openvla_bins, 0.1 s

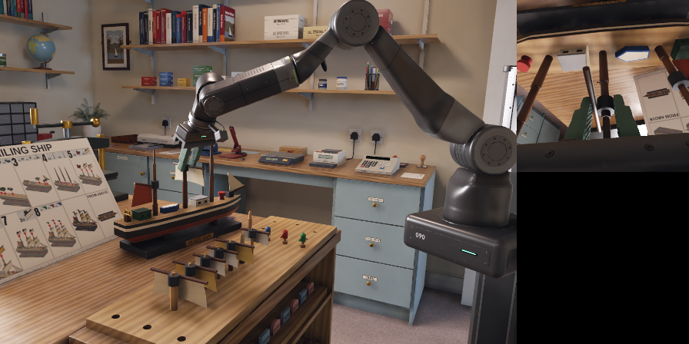R -194 -18 1163, -35 82 45, -64 14 -75, 26. Base. Camera 403, 3 -98 -18

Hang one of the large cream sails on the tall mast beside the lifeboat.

128 133 129 128 128 128 41 128 128 128
